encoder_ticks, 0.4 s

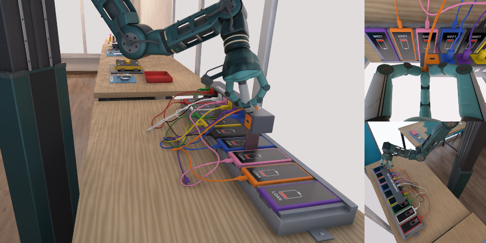R joints -1 29 87 -29 -97 -92, 605 -12 193, 33 21 -92, -6 98 20, 7, tips 0 -17 137, 15 9 137, 0 0 131. Torso joints 804. Base. Camera 631 -717 412, -27 89 -36, 95 30 4
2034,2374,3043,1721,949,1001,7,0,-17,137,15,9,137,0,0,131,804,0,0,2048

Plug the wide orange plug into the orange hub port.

2034,2374,3043,1721,949,1001,0,0,-10,132,5,4,131,0,0,132,804,0,0,2048
